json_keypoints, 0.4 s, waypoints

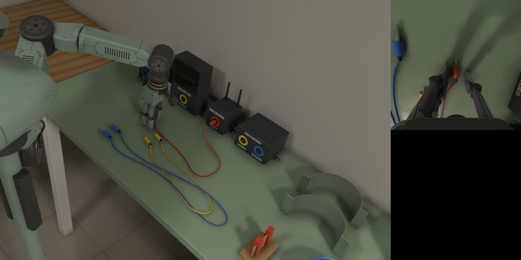R 672 -130 20, 2 9 -100, 98 -17 0, 34. Base. Camera -264 -653 915, 71 27 -65, 45 -89 12
{"arm": {"points": [669.7, -140.5, 139.8, 645.5, -125.5, 20.2, 698.4, -134.9, 20.4]}, "base": [0.0, 0.0, 0.000]}

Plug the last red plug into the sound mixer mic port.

{"arm": {"points": [669.7, -140.4, 138.9, 662.1, -128.5, 19.3, 681.8, -132.0, 19.4]}}
